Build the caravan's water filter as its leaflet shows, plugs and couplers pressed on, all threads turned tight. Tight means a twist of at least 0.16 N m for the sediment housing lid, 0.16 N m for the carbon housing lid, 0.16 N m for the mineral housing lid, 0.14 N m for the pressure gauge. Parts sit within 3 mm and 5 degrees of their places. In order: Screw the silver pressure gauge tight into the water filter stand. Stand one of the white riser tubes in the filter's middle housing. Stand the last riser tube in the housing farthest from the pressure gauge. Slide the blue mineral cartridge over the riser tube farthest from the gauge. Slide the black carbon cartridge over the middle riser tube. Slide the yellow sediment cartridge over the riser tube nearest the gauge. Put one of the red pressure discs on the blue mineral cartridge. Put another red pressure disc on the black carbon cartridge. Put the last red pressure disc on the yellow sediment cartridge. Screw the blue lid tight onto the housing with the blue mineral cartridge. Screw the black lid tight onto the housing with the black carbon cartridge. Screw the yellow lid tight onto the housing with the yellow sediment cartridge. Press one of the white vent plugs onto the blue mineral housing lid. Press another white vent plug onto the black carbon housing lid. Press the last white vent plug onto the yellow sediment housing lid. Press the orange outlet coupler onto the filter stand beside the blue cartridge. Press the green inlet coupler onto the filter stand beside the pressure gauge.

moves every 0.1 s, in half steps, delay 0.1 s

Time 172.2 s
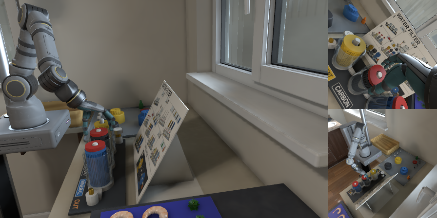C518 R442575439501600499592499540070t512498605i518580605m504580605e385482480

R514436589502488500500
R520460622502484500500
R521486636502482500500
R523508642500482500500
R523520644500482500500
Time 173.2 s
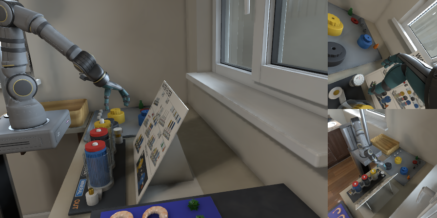C518 R450570493501600500579499561070t512498605i518581605m504580605e369478483

R523540638500478500500
R523542638500478500500
R521542638502480500500
R521542640502480500500
R521542640502478500500e545540577
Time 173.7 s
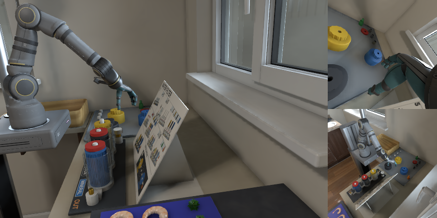C518 R455580523500600500568500573070t512498605i518581605m504580605e381482498

R523542638502478500500e543548579
R523542638502478500500e541554579
R523540638502480498500
R523540638500480498500
R525538638500480498500
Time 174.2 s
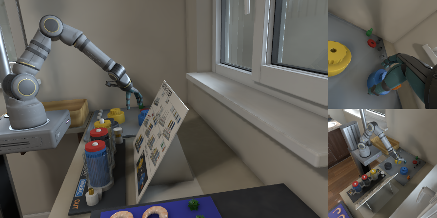C518 R459589554500600500555500583070t512498605i518581605m504580605e390494515

R525538640502482500500
R525534640502482500500
R523530638502482500500e524600566
R524524630502484498500
R520518618502486498500
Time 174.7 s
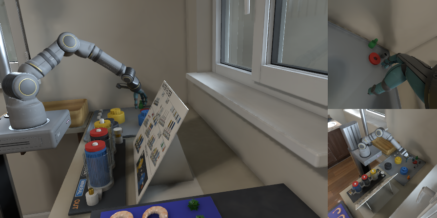C518 R463596582499600500544501590070t512498605i518581605m504580605e395509527

R518512591502490498500
R514504565
R508500535500496498500
R505498514
hold
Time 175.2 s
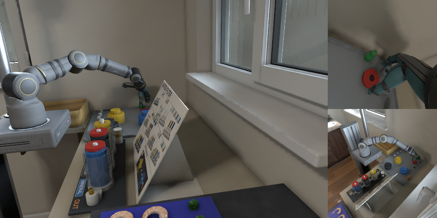C518 R466599602500600500537500593070t512498605i518581605m504580605e399528533

hold
hold
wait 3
R500498496
hold
hold
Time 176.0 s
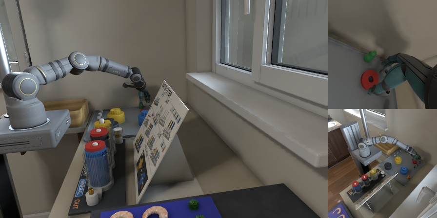C518 R467599602500600500537500593070t512498605i518581605m504580605e399528533

hold
R500514498
R500528496
R500540496
R500540496
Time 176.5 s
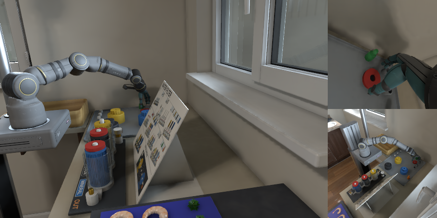C518 R467603602500600500537500593070t512498605i518581605m504580605e400530533

R500540498
R500534498
R500522498
hold
hold
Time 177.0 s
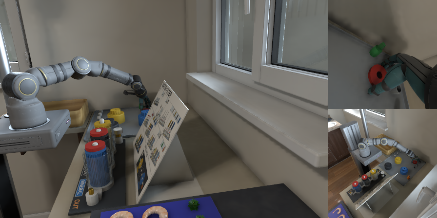C518 R467610602500600500537500593070t512498605i518581605m504580605e401534533

hold
Rt500505500i500494500m500494500
Rt500510500i500488500m500488500
Rt500511500i500488500m500488500
Rt500510500i500495500m500493500
Rt500498500i500501500m500499500
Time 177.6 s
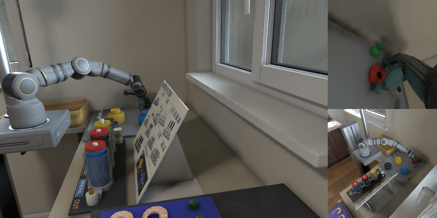C518 R467610602501600500537500593053t512505605i518571605m504571605e401534533

Rt501506500i500495500m500498500
Rt501515499i500489499m500496499
Rt501522498i500485499m500493499
R499490488
R496474472500502502500t501522497i499485498m500492499
R490456441500506500500e478412493
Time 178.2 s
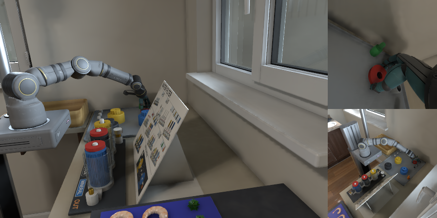C518 R466608600500600500537500593050t512507605i518569606m504570605e400531532

R482444409500510500500e469382478
R474440382500512500500e467368460
R470440370500512502500e470374444
R469442366500514502500e468388436
R471444366500514502500e464400432
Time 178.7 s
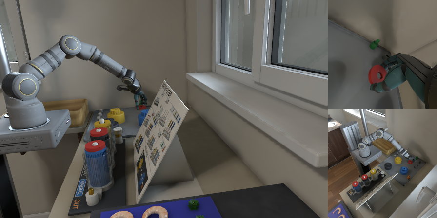C518 R461596576500600501545499589050t512506604i518569605m503569605e394505523

R473444364498516500500e462412429
R473444362498516500500e459420427
R473446362498516502500
R473448362500516502500
R473448364500516502500
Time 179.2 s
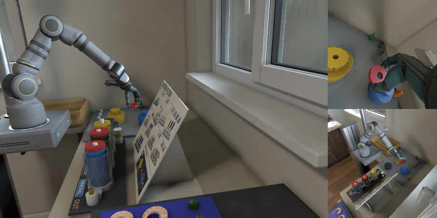C518 R455584547500600500555499583050t512506604i518569605m503569605e385487507

R473448362500516502500
R473450362498516502500
R473452362498516502500
R473454362498518500500
R473456360500516500500
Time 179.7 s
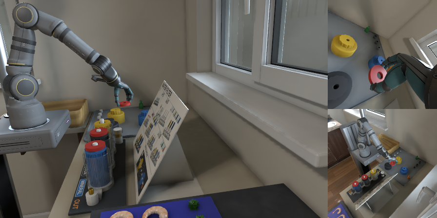C518 R449574517500600500565500576050t512506604i518569605m503569605e373478488

R473458358500516500500
R475460358500516502500
R475464358498516502500
R473468356498516502500
R473478360498514502500e462504467
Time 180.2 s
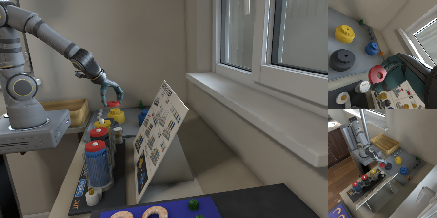C518 R442565487501600501574499568050t512506604i518569605m503569605e359477475

R476492370498512502500
R483508397498510502500
R489524427498508500500
R495526460
hold
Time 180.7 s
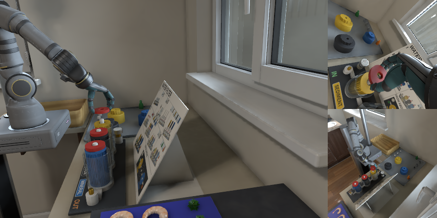C518 R438567467501600500578499562050t512506604i518569605m503569605e359477473

R500506494
hold
R502500498
hold
hold
hold
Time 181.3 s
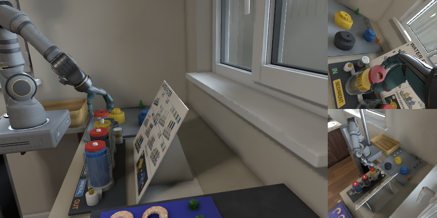C518 R438568466500600500578500562050t512506604i518569605m503569605e361477474

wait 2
R500502502
hold
R502502502
hold
R502500500
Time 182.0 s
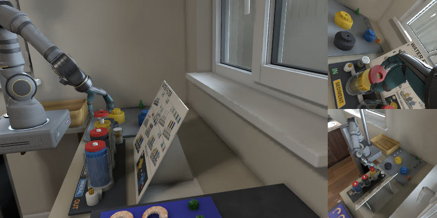C518 R438568466500600500578500562050t512506604i518569605m503569605e360477474

hold
R500502500
R500512500
R500524502
R500528502
R502524500
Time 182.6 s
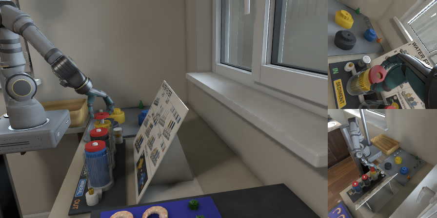C518 R438572467500600500578500562050t512506604i518569605m503569605e364477476

R500524500
R500524500
R500520500
hold
hold
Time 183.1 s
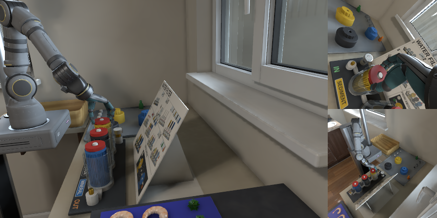C518 R438576467500600500578500562050t512506604i518569605m503569605e370478480

hold
Rt501517499i499489499m501494500
Rt500506500i500496500m500498500
Rt500499500i500501500m500501500
Rt500499500i500501500m500501500
Rt500499500i500502500m500502500
Rt500498500i500502500m500503500
Rt500495500i500507500m500506500
Rt501493500i500509500m500509500
Rt501496500m500507500
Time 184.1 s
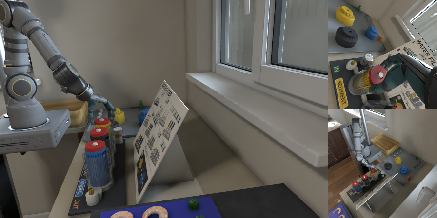C518 R438576467500600500578500562062t512501605i518575606m503575605e370478480

hold
R500494500
R494472506502500502500
R489452515
R495454554500500500500
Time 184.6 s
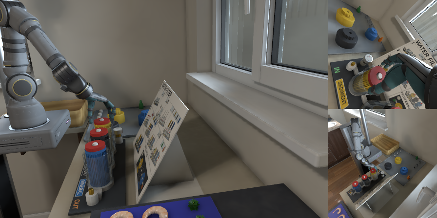C518 R437574467500600500578500562070t513498605i518580606m503581605e367477478

R506472595
R522500628
R535520637
R543534637
R550540633
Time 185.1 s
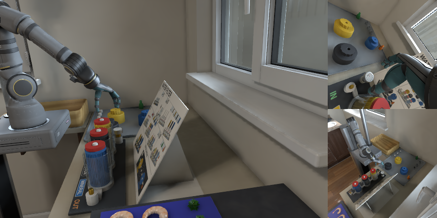C518 R441572493500600500578500562070t513498605i518580605m503581605e361477475

R554542632
R558542630
R564540628
R568538627
R574536623
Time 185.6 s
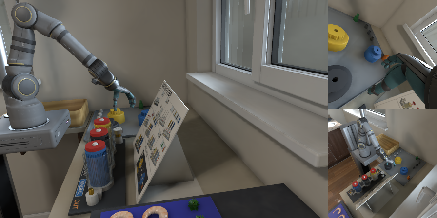C518 R454581521499600500578501562070t513498605i518581605m503581605e378481497

R578532619
R579526609
R574518597
R561512574
R549506551e521542543
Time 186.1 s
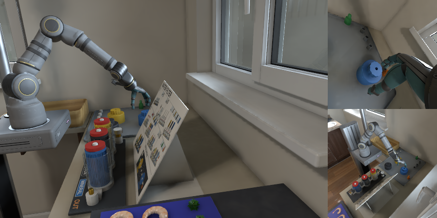C518 R469586544499600500578501562070t513498605i518581605m503581605e389493514

R530502526
hold
hold
hold
hold
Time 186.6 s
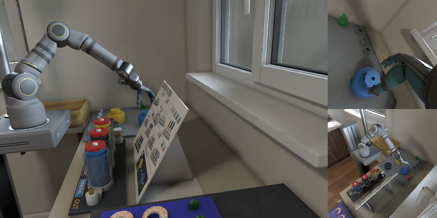C518 R473586548500600500578500562070t513498605i518581605m503581605e390496517

hold
R500498496
hold
R502498496
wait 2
R500498498
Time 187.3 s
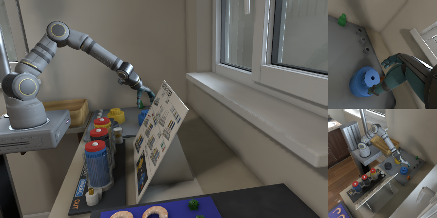C518 R473586548500600500578500562070t513498605i518581605m503581605e390496517

hold
R500510498
R500532496
R500550496
R500556496
R500546498
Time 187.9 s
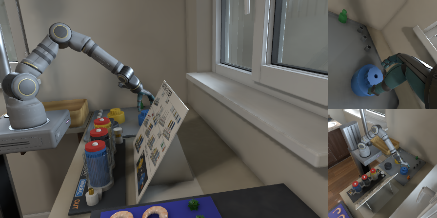C518 R473593547500600500578500562070t513498605i518581605m503581605e394499517

hold
hold
R500500500
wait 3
Rt500503500i500498500m500497500
Rt500508500i500492500m500492500
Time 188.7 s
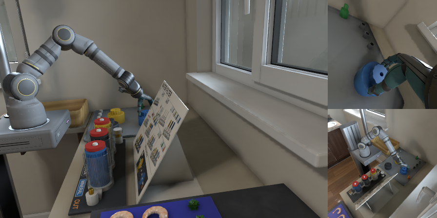C518 R473597547500600500578500562069t513498605i518580606m503580605e395500517

Rt500512500i500489500m500488500
Rt500511500i500489500m500488500
Rt500503500i500497500m500496500
Rt500507500i500497500
Rt501518498i500491499m500497499
Rt501528495i499484498m500492498
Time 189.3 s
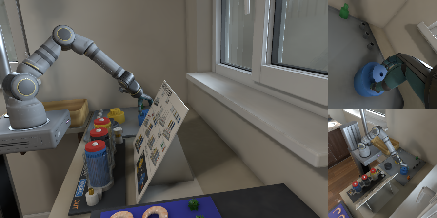C518 R473597547500600500578500562048t513509605i518570606m503570605e395500517

R500494498t501525495i499483498
R499470492500498500500t502527494i499480497m500488498
R497438482500492500500
R493410455500486500500
R487396425500480500500
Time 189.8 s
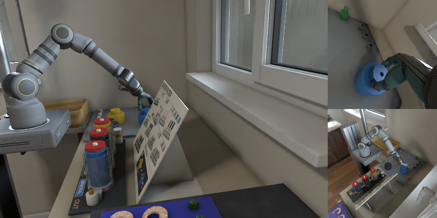C518 R473590546500600500577500564045t513510605i518569606m503569605e392496515

R481400397500476500500e466444438
R476410378500472502500e468450434
R474424368500470502500e474460434
R473432362500470502500e480468435
R473440360500470500500e486478441
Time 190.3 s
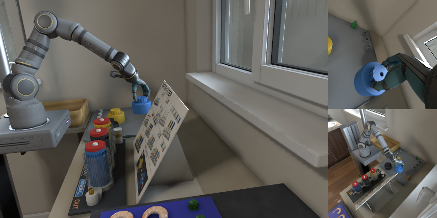C518 R468570522500600500563500578045t513510605i518568606m503569605e386485500

R471444358500468500500e493486449
R471450356500468500500
R471454354500466502500
R471460352500466502500t501528493
R471462352500466502500
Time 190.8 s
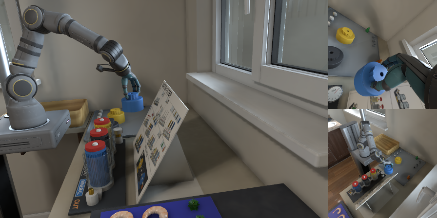C518 R463560495501600500545499589045t513510605i518568606m503569605e385483492

R471466352500466500500
R471470352500468500500
R472474350498468500500
R471476352498468502500e562542446
R471482352500468502500e562550436
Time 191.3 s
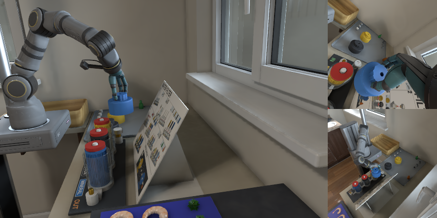C518 R456552459501600500519500598045t513510605i518569606m503569605e397489480

R471486352500470500500e551552417
R469494352500470500500e531552392
R469500354500472500500e512554379
R474508374500478500500e501556386
R479516394500482500500e491554397
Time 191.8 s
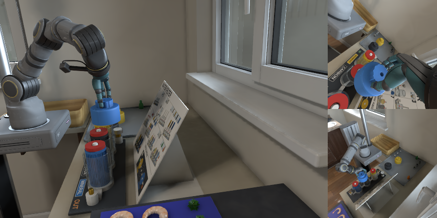C518 R449550427500600501495499600045t513510605i518569606m503569605e404501458

R483522419498486500500e480548409
R488530439498490500500e482542433
R493530459498492498500
R497522482
hold
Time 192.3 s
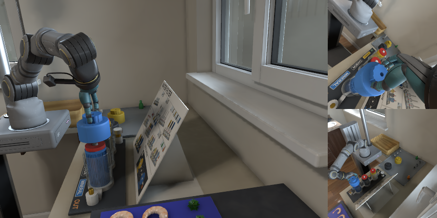C518 R446555412500600500487500599045t513510605i518569606m503569605e401509445

R500502500
hold
Rt500528494m502489498
hold
hold
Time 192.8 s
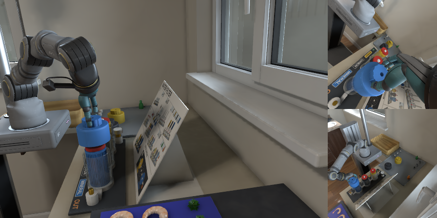C518 R446557411500600500485500599046t512510605i518568606m503569605e402510444

R500498504
hold
hold
hold
R500518500t503528493
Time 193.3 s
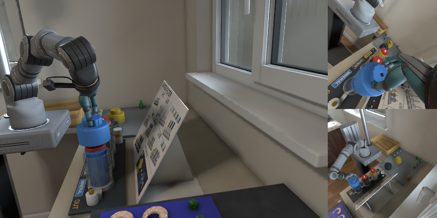C518 R446557412500600500485500599046t511510605i518568606m504569606e401509445

R498536502
R498546502
R498542502
R500536500
R500532500t504528494
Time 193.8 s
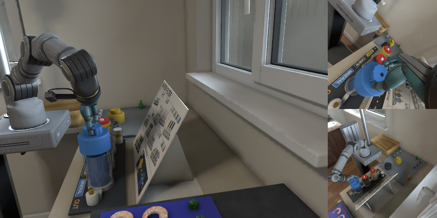C518 R445565412500600500485500599046t512510604i518568606m504569606e402509445

R500520500
R500510502500506500500
R500502502500532500500
R500502502500566500500
R500502504500602500500
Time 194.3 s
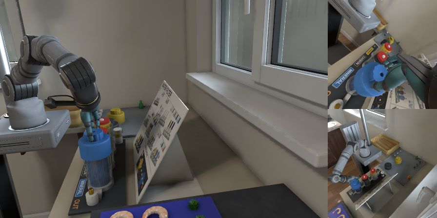C518 R446568412500600500502500600046t513510604i518568606m504568605e400507445

R500500504500624502500
R502500504500636502500
R502500504500642500500e447418571
R502500504500642500500
R504500504500642500500
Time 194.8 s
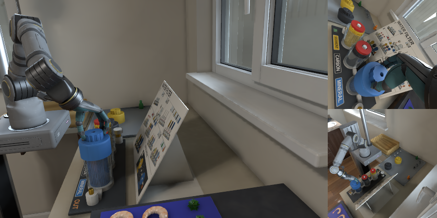C518 R446568412500600500585500553046t512510604i518568606m504568605e389490458

R504502504502642500500
R504502504500640500500
R502502504500624500500
R502502502500606500500t505529494i499483497m500490498
R502502502500594500500
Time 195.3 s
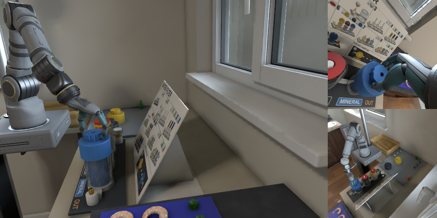C518 R446568412500600500591501459045t512510604i518568606m504569605e379481472

R504504502500590500500
R504504502500588500500
R504504502500588500500i498481496m500488497e584536604
R504502500500600502500
R506500500498618502500
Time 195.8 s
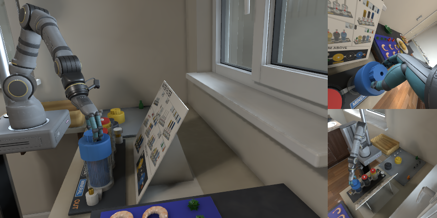C518 R446568412500600501545501411045t514511605i517569605m503568605e391485489

R506500500498632502500
R506500500498640500500
R504500498498642500500
R502500498498642502500
R502500498500642502500
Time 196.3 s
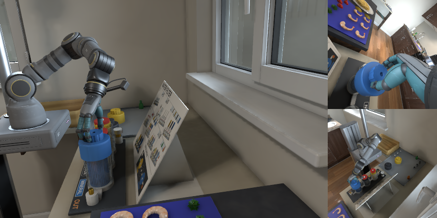C518 R447568411501600500447501415045t514510605i517569605m502568605e415513500

R500502498500642502500t502528494m501489498
R500500498500632502500
R500500500500618502500
R500500500500584500500
R500500500500546500500
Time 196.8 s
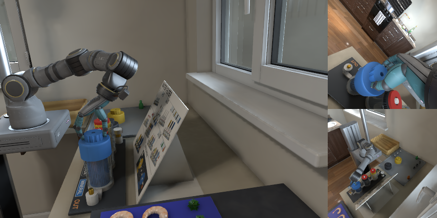C518 R446568411500600500400500492045t514511605i517569605m502569605e422524476

hold
R502500500502504500500t501528494i500481497
hold
hold
Rt501526494i500482497m501489498
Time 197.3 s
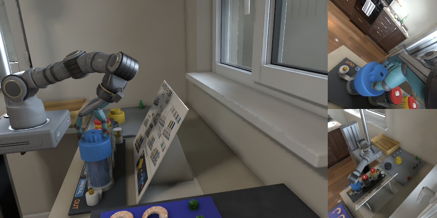C518 R446568411500600500400500500046t513510605i518569605m503569605e422524473

Rt500513498i500491499m501495499
Rt500499500i499500500m500499500
Ri500501500m500501500
Rt500499500i500501500m500501500
Rt500498500i500501500m500502500
R500500500t500497500i500503500m500503500
Rt500491500i500509500m500509500
Ri500509500m501508500
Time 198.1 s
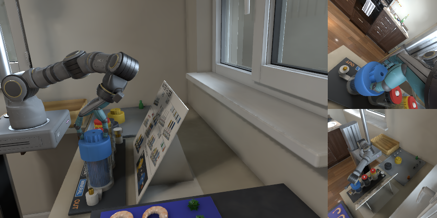C518 R446568411500600500400500500057t513505605i517575605m502575605e422524473

Ri500504500m501504500
hold
R500496500500482500500t499500500i500498500
R502488500500450500500
R504486502500414500500e496476592
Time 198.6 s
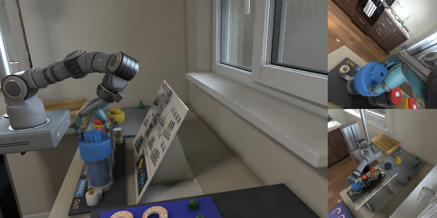C518 R446568411500600501401500489066t513500605i517579605m503579605e422523476

R504490502498386500500e484464619
R502496504498372500500e468452626
R500498504498364500500
R500498504498362500500
R500498502498362500500
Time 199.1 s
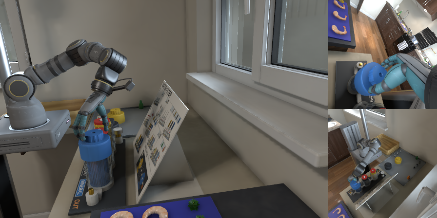C518 R447566412501600501450501413066t512500605i517578605m503579605e414511500

R500500502498362500500
R498502504500364500500
R498502504500374500500
R498502502498392500500
R500500500498406498500
